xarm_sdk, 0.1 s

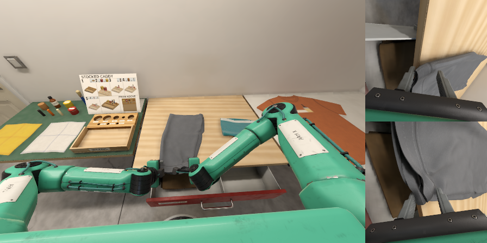R 424 -65 177, 58 9 -81, 81 1 59, 43. L 421 92 180, 58 -21 -79, 80 0 59, 47. Base. Camera 136 -4 819, 70 -4 -71, -6 -100 0
right.set_servo_cartesian([424.0, -65.3, 176.7, 144.0, -3.9, 93.3])
right.set_gripper_position(335)
left.set_servo_cartesian([421.2, 92.5, 180.1, 142.9, 10.0, 82.7])
left.set_gripper_position(366)
base.move(0.0, 0.0, 0.0)

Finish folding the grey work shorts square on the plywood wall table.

right.set_servo_cartesian([426.6, -65.0, 177.6, 143.9, -3.9, 93.3])
right.set_gripper_position(308)
left.set_servo_cartesian([423.2, 92.8, 180.9, 142.9, 10.0, 82.7])
left.set_gripper_position(325)
base.move(-0.1, 0.0, 0.0)
